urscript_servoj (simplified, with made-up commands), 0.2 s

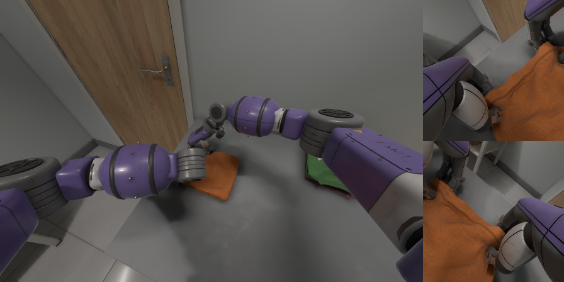R joints 98 28 -88 72 96 -55 -33, 551 -43 797, -13 -9 -99, 30 95 -12, 6, tips 17 43 119, 20 61 123, 4 65 123, -12 67 121. L joints 95 22 -96 111 40 -104 138, 444 28 798, -1 -16 -99, -69 -72 13, 6, tips 17 -42 120, 21 -61 124, 4 -65 123, -13 -66 122. Torso joints 403. Base. Head -11 47. Camera 174 -16 1282, 67 -14 -73, -20 -98 0
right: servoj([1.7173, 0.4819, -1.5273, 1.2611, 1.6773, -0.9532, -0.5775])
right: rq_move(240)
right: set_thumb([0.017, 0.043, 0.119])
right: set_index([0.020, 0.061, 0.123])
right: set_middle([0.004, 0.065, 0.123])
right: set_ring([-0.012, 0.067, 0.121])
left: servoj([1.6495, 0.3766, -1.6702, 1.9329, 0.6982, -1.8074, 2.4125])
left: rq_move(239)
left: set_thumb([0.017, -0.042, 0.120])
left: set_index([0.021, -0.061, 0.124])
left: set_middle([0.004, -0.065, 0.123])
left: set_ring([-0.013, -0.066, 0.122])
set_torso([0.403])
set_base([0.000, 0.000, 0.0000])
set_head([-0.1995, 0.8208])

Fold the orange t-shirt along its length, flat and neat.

right: servoj([1.7171, 0.4829, -1.5279, 1.2573, 1.6797, -0.9601, -0.5805])
right: rq_move(250)
right: set_thumb([0.016, 0.043, 0.121])
right: set_index([0.020, 0.058, 0.123])
right: set_middle([0.004, 0.063, 0.123])
right: set_ring([-0.012, 0.062, 0.121])
left: servoj([1.6470, 0.3739, -1.6672, 1.9320, 0.7026, -1.8071, 2.4128])
left: rq_move(243)
left: set_thumb([0.016, -0.040, 0.122])
left: set_index([0.021, -0.059, 0.124])
left: set_middle([0.004, -0.063, 0.123])
left: set_ring([-0.013, -0.061, 0.122])
set_base([0.000, 0.000, -0.0003])
set_head([-0.1970, 0.8206])
